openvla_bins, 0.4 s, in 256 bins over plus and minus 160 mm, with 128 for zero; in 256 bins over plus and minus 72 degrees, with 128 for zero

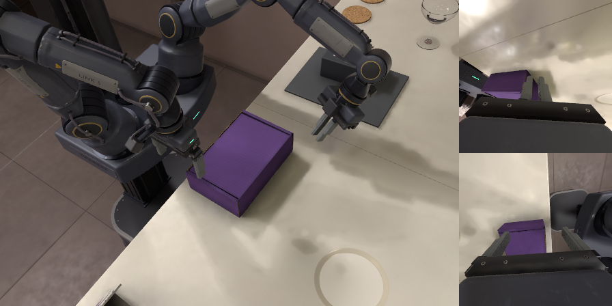R -111 17 970, 10 60 79, -79 -44 43, 110. L 231 -49 1107, -44 66 61, 47 74 -47, 12. Base. Camera 940, -10 -60 -79

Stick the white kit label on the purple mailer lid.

86 172 92 128 128 128 254 157 98 139 148 141 119 103 128 128 128
